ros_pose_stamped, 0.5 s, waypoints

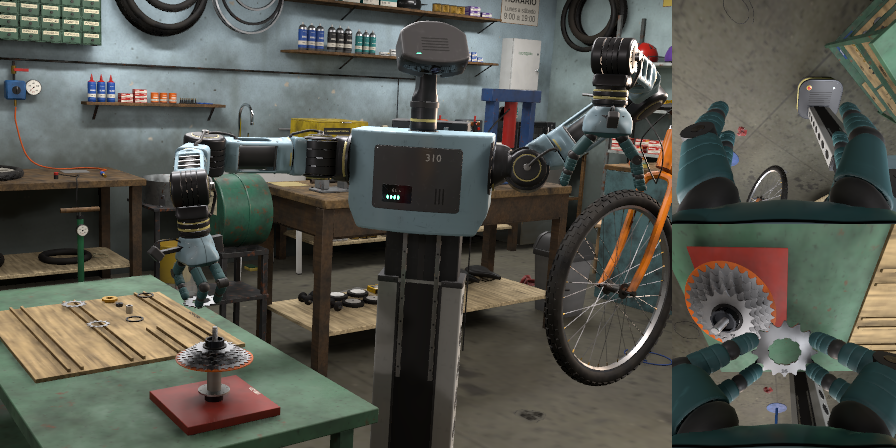R 506 -343 179, -9 7 -99, -66 -75 1, 45, tips 19 -31 115, 19 31 115, -19 31 115, -19 -31 115. L 353 369 444, 0 0 -100, 0 -100 0, 112, tips 19 66 131, 19 -66 131, -19 -66 131, -19 66 131. Base. Camera 1851 228 595, -96 -23 -17, -24 97 4
right_pose: {position: {x: 0.5061, y: -0.3431, z: 0.1792}, orientation: {x: -0.933, y: 0.355, z: 0.057, w: 0.018}}
right_gripper: {position: 0.0452}
right_thumb: {thumb_x: 0.0186, thumb_y: -0.0307, thumb_z: 0.1150}
right_index: {index_x: 0.0186, index_y: 0.0308, index_z: 0.1153}
right_middle: {middle_x: -0.0186, middle_y: 0.0308, middle_z: 0.1154}
right_ring: {ring_x: -0.0186, ring_y: -0.0308, ring_z: 0.1150}
left_pose: {position: {x: 0.3529, y: 0.3685, z: 0.4440}, orientation: {x: -1.000, y: 0.000, z: 0.001, w: 0.000}}
left_gripper: {position: 0.1117}
left_thumb: {thumb_x: 0.0186, thumb_y: 0.0661, thumb_z: 0.1311}
left_index: {index_x: 0.0186, index_y: -0.0661, index_z: 0.1310}
left_middle: {middle_x: -0.0186, middle_y: -0.0661, middle_z: 0.1310}
left_ring: {ring_x: -0.0186, ring_y: 0.0661, ring_z: 0.1311}
base: {forward: 0.0000, left: 0.0000, turn_left: 0.000}

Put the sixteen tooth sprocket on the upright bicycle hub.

right_pose: {position: {x: 0.5663, y: -0.2935, z: 0.1654}, orientation: {x: -0.934, y: 0.354, z: 0.043, w: 0.015}}
right_gripper: {position: 0.0301}
right_thumb: {thumb_x: 0.0186, thumb_y: -0.0274, thumb_z: 0.1142}
right_index: {index_x: 0.0186, index_y: 0.0250, index_z: 0.1137}
right_middle: {middle_x: -0.0186, middle_y: 0.0240, middle_z: 0.1137}
right_ring: {ring_x: -0.0186, ring_y: -0.0236, ring_z: 0.1134}
left_pose: {position: {x: 0.3524, y: 0.3682, z: 0.4442}, orientation: {x: -1.000, y: 0.000, z: 0.000, w: 0.000}}
base: {forward: 0.0001, left: 0.0000, turn_left: 0.000}
